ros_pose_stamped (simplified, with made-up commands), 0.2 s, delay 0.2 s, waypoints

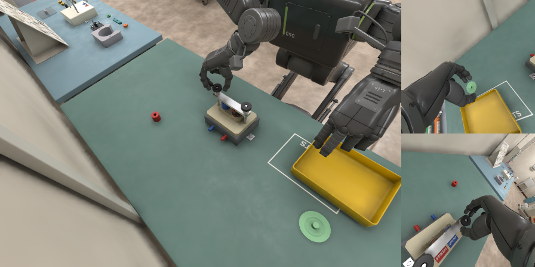R 469 -60 147, 0 0 -100, 38 -92 0, 34, tips 14 22 124, 24 71 126, 6 72 125, -10 40 64, -22 40 57. L 482 277 216, 0 0 -100, -100 1 0, 37, tips 15 -21 124, 24 -73 125, 6 -73 125, -10 -40 66, -21 -39 60. Base. Camera 795 287 606, -31 -47 -83, -71 69 -13
right_pose: {position: {x: 0.4694, y: -0.0598, z: 0.1473}, orientation: {x: 0.981, y: 0.194, z: 0.002, w: 0.002}}
right_gripper: {position: 0.0344}
right_thumb: {thumb_x: 0.0145, thumb_y: 0.0220, thumb_z: 0.1243}
right_index: {index_x: 0.0242, index_y: 0.0714, index_z: 0.1257}
right_middle: {middle_x: 0.0061, middle_y: 0.0716, middle_z: 0.1252}
right_ring: {ring_x: -0.0100, ring_y: 0.0404, ring_z: 0.0641}
right_little: {little_x: -0.0218, little_y: 0.0401, little_z: 0.0571}
left_pose: {position: {x: 0.4822, y: 0.2768, z: 0.2161}, orientation: {x: -0.703, y: 0.711, z: 0.000, w: 0.001}}
left_gripper: {position: 0.0373}
left_thumb: {thumb_x: 0.0153, thumb_y: -0.0209, thumb_z: 0.1245}
left_index: {index_x: 0.0236, index_y: -0.0732, index_z: 0.1254}
left_middle: {middle_x: 0.0060, middle_y: -0.0733, middle_z: 0.1249}
left_ring: {ring_x: -0.0099, ring_y: -0.0403, ring_z: 0.0662}
left_little: {little_x: -0.0215, little_y: -0.0391, little_z: 0.0601}
base: {forward: 0.0000, left: 0.0000, turn_left: 0.000}

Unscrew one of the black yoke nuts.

right_pose: {position: {x: 0.4689, y: -0.0603, z: 0.1474}, orientation: {x: 0.999, y: -0.044, z: -0.001, w: 0.003}}
right_gripper: {position: 0.0347}
right_thumb: {thumb_x: 0.0146, thumb_y: 0.0220, thumb_z: 0.1243}
right_index: {index_x: 0.0242, index_y: 0.0713, index_z: 0.1257}
right_middle: {middle_x: 0.0061, middle_y: 0.0709, middle_z: 0.1258}
right_ring: {ring_x: -0.0102, ring_y: 0.0402, ring_z: 0.0654}
right_little: {little_x: -0.0217, little_y: 0.0401, little_z: 0.0579}
left_pose: {position: {x: 0.4821, y: 0.2764, z: 0.2165}, orientation: {x: -0.703, y: 0.711, z: 0.000, w: 0.000}}
left_thumb: {thumb_x: 0.0152, thumb_y: -0.0208, thumb_z: 0.1244}
left_index: {index_x: 0.0238, index_y: -0.0727, index_z: 0.1256}
left_middle: {middle_x: 0.0060, middle_y: -0.0729, middle_z: 0.1251}
left_ring: {ring_x: -0.0100, ring_y: -0.0403, ring_z: 0.0663}
left_little: {little_x: -0.0208, little_y: -0.0389, little_z: 0.0597}
base: {forward: -0.0002, left: 0.0002, turn_left: 0.000}
